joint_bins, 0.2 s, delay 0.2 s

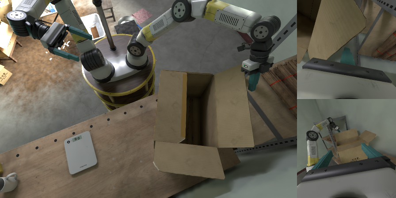R joints 5 -49 -19 125 51 76 101, 278 -136 1408, 62 75 -22, 78 -63 3, 110. L joints 51 30 40 52 -16 73 -24, 675 503 1257, 50 -1 -87, 3 100 0, 0. Camera 818 -45 1924, -38 13 -92, 38 92 -3

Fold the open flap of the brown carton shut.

128 128 128 128 128 128 128 255 130 117 129 139 132 128 132 0
